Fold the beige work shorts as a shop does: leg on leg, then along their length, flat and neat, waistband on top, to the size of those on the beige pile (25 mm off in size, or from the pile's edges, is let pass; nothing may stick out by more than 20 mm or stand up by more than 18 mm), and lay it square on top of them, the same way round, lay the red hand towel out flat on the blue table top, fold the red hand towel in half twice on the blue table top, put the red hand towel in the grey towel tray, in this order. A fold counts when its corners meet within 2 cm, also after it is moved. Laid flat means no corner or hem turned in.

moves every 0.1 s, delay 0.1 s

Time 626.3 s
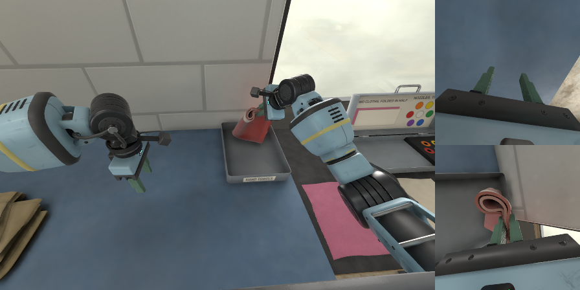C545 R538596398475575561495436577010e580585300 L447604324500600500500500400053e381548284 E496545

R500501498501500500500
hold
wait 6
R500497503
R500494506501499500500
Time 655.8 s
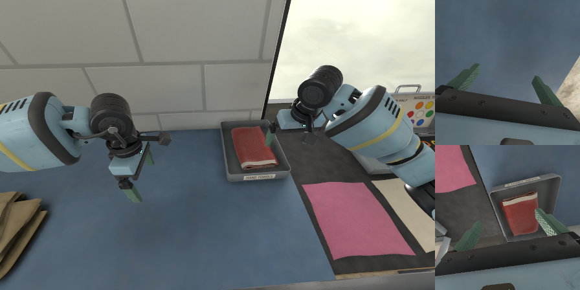C545 R553596355499598521400501491110e606571294 L447604324500600500500500400110e381548284 E496545

hold
R503506503499500500495e503496500
R507512506498500500486e505493499
R510518508497500500500e504497499
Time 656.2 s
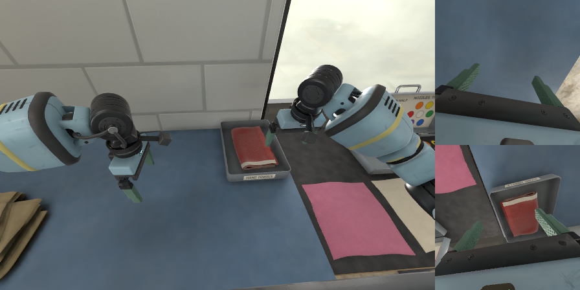C545 R553597355498598520400500491108e606570295 L447604324500600500500500400110e381548284 E496545

R511520509496500500489
R513525511496500499500
R513524512496500499489
R514527512495500499500
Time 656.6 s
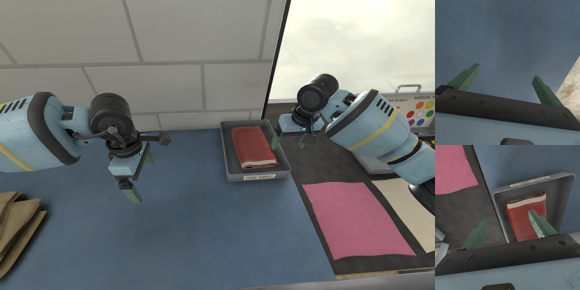C545 R559606360499599514400500491078e606571294 L447603324500600500500500400110e381548284 E496545

R515527513495500500489
R515527512495500500500
R514525511496500499492
R513524511496500499500
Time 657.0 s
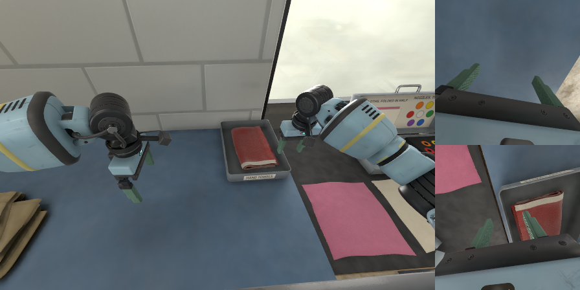C545 R564616365499600507400500491062e603573295 L447603324500600500500500400110e381548284 E496545

R511522510496500499494
R510518509497500500500
R508514507498500500500
R505508504
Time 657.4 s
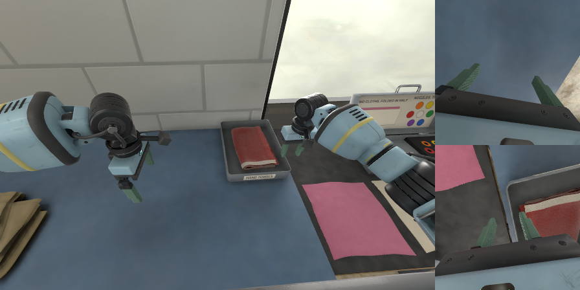C545 R569626369500600501400500491048e599574297 L447603324500600500500500400110e381548284 E496545

hold
hold
hold
R501504501
R501508502
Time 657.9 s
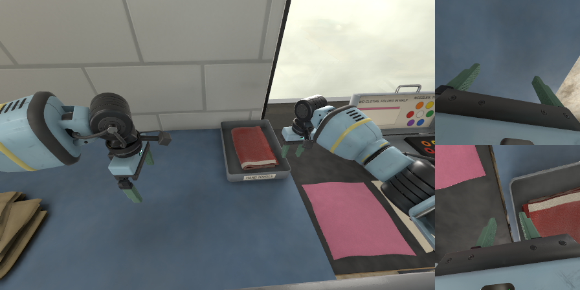C545 R570628370500600500400500491048e598574298 L447603324500600500500500400110e381548284 E496545

R500512502
R500514502499500499500
R500515501
R500514501500500500500
